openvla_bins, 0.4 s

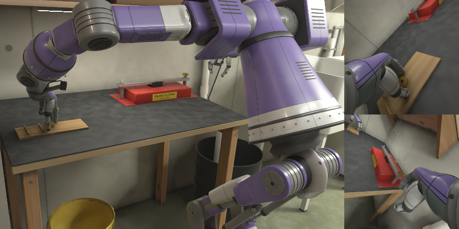R 224 -209 1572, -31 89 34, -94 -33 0, 43, tips 15 18 124, 24 76 126, 7 75 125, -10 40 66. L -407 29 1062, -7 94 34, 15 35 -93, 44, tips 15 -17 125, 24 -77 126, 7 -76 125, -10 -40 66. Base. Camera 433, 7 -94 -34

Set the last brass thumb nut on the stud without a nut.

128 128 128 128 128 128 114 128 128 128 128 128 128 128 128 128 128 128 128 128 128 128 128 128 128 84 129 123 128 128 135 128 128 133 128 128 128 128 128 128 128
